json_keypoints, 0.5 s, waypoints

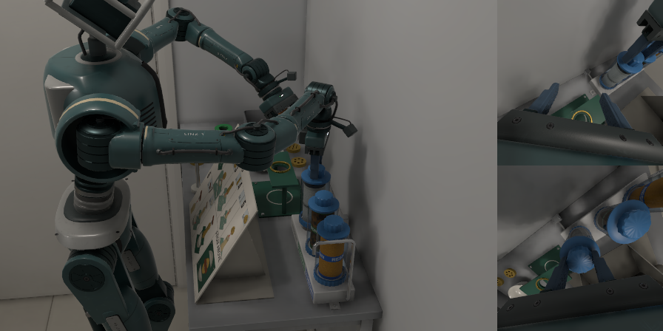R 539 22 218, 0 -1 -100, -32 -95 1, 43. L 521 214 231, 55 -48 -69, -65 -76 0, 77. Base. Camera 267 -1341 1070, 6 85 -52, 100 -8 -1
{"right": {"points": [538.8, 24.1, 337.8, 549.0, 52.1, 217.4, 528.8, -7.3, 218.2]}, "left": {"points": [455.1, 270.7, 313.7, 488.8, 176.8, 231.2, 552.4, 250.3, 230.8]}, "base": [0.0, 0.0, 0.000]}

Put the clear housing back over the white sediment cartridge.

{"right": {"points": [537.9, 23.2, 328.7, 539.0, 47.8, 208.4, 538.1, -4.2, 209.0]}, "left": {"points": [455.3, 270.9, 313.6, 489.0, 177.0, 231.1, 552.6, 250.4, 230.7]}}
